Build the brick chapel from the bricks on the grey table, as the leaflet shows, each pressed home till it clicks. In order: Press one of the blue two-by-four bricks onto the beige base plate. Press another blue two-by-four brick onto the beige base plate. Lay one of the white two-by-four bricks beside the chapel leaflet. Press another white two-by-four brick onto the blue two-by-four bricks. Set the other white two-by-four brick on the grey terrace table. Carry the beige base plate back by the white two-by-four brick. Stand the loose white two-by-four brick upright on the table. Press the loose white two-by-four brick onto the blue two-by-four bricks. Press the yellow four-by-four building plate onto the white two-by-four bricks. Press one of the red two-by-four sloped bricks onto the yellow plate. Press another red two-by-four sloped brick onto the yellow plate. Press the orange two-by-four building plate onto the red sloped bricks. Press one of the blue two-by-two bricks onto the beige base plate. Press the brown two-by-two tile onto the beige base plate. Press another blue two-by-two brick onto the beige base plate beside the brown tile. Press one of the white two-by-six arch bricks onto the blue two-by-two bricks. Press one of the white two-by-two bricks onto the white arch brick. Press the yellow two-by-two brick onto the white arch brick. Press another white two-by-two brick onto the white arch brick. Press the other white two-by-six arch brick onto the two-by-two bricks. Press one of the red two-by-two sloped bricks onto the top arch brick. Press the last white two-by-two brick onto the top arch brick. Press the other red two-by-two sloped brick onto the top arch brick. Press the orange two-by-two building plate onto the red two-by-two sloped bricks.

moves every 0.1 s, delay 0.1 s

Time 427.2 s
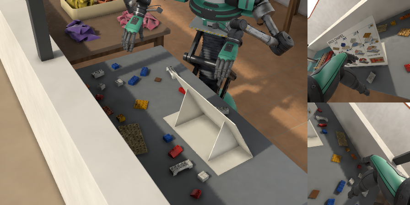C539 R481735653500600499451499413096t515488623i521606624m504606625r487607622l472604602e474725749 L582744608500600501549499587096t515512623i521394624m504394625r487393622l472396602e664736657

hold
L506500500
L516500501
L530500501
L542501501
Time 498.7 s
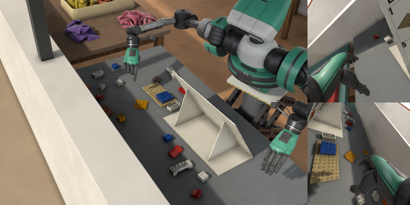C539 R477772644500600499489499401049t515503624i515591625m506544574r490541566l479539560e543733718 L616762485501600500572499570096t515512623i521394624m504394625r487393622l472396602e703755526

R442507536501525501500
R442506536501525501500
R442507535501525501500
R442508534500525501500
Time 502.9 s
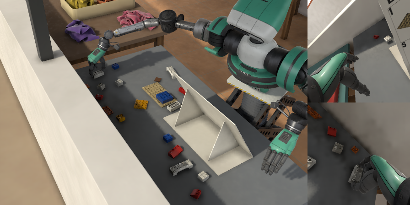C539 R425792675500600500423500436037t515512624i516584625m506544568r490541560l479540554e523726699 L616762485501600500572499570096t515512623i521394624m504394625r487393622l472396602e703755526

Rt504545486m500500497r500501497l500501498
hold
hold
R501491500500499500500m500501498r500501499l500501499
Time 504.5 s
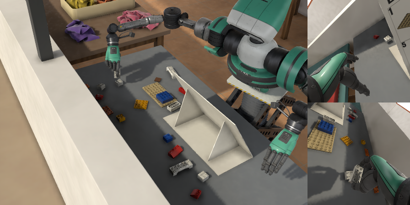C539 R457778656499600500514500401037t514513624i515584625m506545563r489543556l478542551e528725706 L616762485501600500572499570096t515512623i521394624m504394625r487393622l472396602e703755526

R540498475500464499500
R541498475500463498500
R540499474500463498500
R540499475499463499500
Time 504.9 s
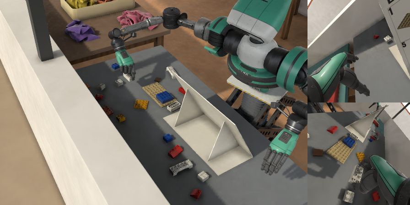C539 R473776646499600500560501420037t514513624i515584625m506545563r489543556l478542551e527725704 L616762485501600500572499570096t515512623i521394624m504394625r487393622l472396602e703754526

R540499475499463499500
R540500476500464499500e489494487
R540500475500464499500
R540499475500464499500
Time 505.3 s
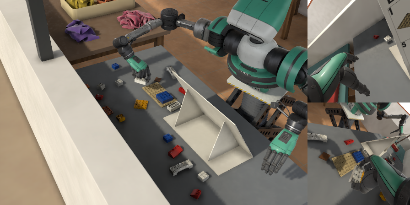C539 R489776636500600500592500461037t514513624i515584625m506545563r489543556l478542551e524724699 L616762485501600500572499570096t515512623i521394624m504394625r487393622l472396602e703754526

R540502476500464499500
R539502476500464499500
R538503476500465499500e487494475
R535504478500469499500
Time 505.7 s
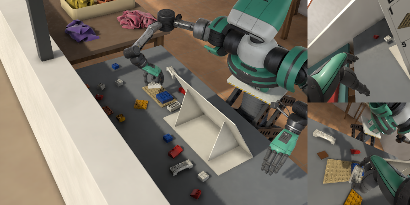C539 R505776626500600500599500511037t514513624i515584625m506545563r489543556l478542551e519722692 L616763485501600500572499570096t515512623i521394624m504394625r487393622l472396602e703754527

R529506482500474499500
R520510488500481499500
R512513493500488500500
R506511497
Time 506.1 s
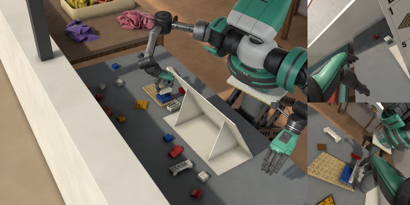C539 R517778618500600501588500548037t514513624i515584625m506545563r489543556l478542551e515720682 L616762485501600500572499570096t515512623i521394624m504394625r487393622l472396602e703755526

R502508499
hold
hold
hold
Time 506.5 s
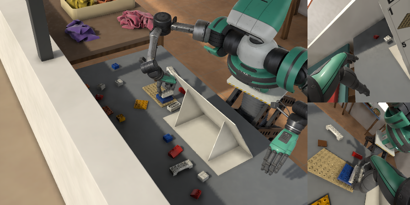C539 R519781617500600501586500551037t514513624i515584625m506545563r489543556l478542551e514721680 L616762485501600500572499570096t515512623i521394624m504394625r487393622l472396602e703755526

R500507501499499500500
R500514502
R500514503499499500500
R500508501
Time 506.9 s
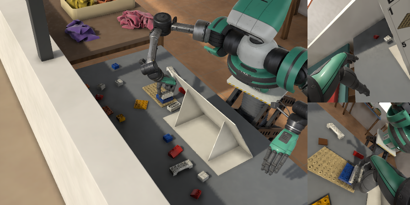C539 R519785618500600500585500552037t514513624i515584625m506545563r489543556l478542551e514722681 L616762485501600500572499570096t515512623i521394624m504394625r487393622l472396602e703755526

R500503501
R499502502
R498502500
R499502497
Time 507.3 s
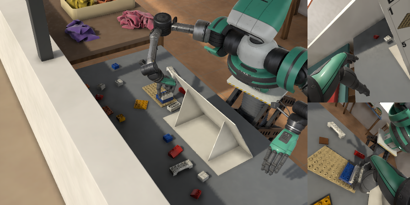C539 R518786618500600499585501553037t514513624i515584625m506545563r489543556l478542551e515722681 L616762485501600500572499570096t515512623i521394624m504394625r487393622l472396602e703755526

R502502497
R505502499
R504502503
R501502505
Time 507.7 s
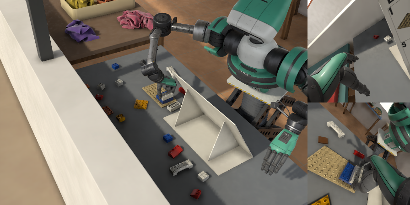C539 R519786618500600499585501553037t514513624i515584625m506545563r489543556l478542551e514722681 L616762485501600500572499570096t515512623i521394624m504394625r487393622l472396602e703755526

R496502504
R494502500500500500500t506545486
R497502498
R501503498
